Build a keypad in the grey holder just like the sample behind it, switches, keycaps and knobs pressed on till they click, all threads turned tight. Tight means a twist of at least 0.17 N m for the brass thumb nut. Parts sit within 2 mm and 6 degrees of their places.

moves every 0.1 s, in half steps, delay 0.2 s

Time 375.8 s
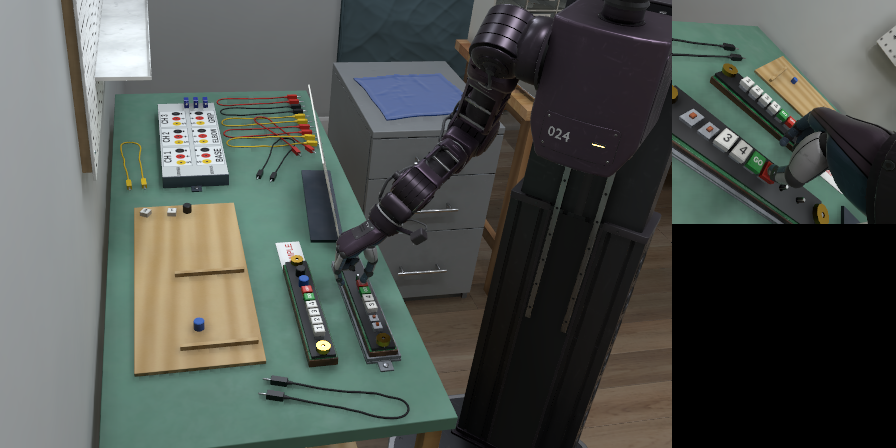C534 R523714524500600500403500477017t511519603i513560605m505537562r491534556l482533550e579665588

R464476488499494502500
R427464474499486504500
R403472464499480502500
R387486458499476502500t499500500
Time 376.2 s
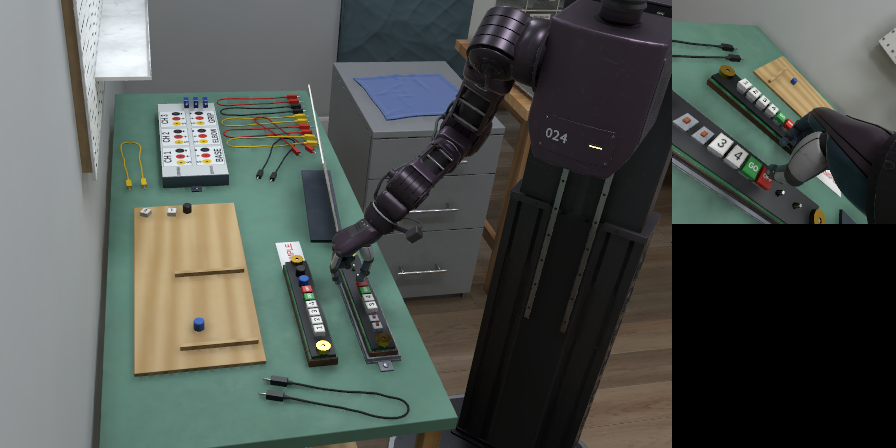C534 R520712523501600500403501476018t513518605i513560605m505537562r491534556l482533550e575665588

R384494457500472500500
R384496457500470500500
R385498458499470502500
R386498456499470502500
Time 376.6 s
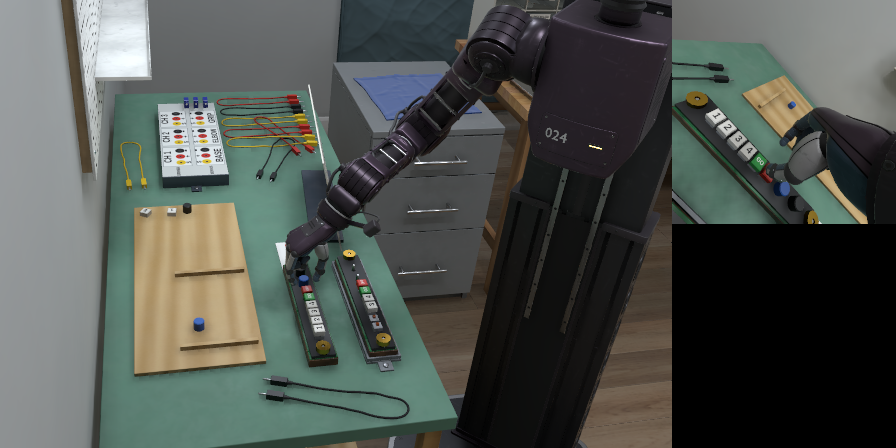C534 R498709515501600500408501460017t513519605i513560605m505537562r491534556l482533550e552664584

R384498457499472502500
R384498457500474500500
R394506463499478502500
R415518470499484502500
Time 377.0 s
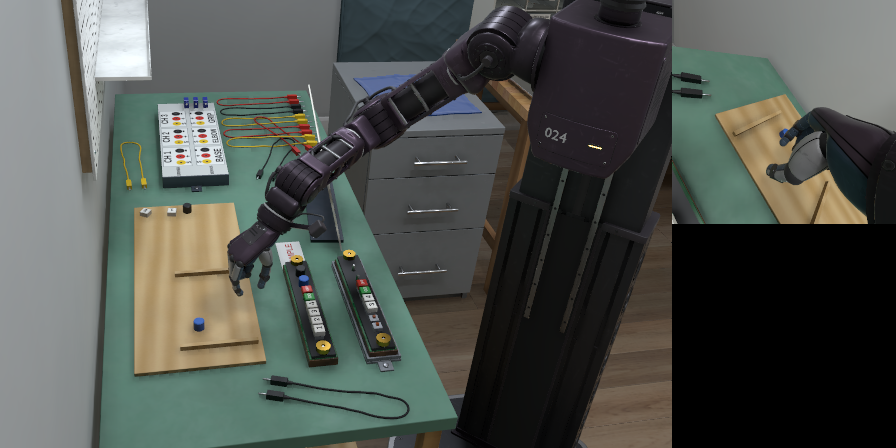C534 R475709506501600500418501442017t512519605i513560605m505537562r491534556l482533550e531657575

R447528480499490502500
R478532489
R497528495
hold
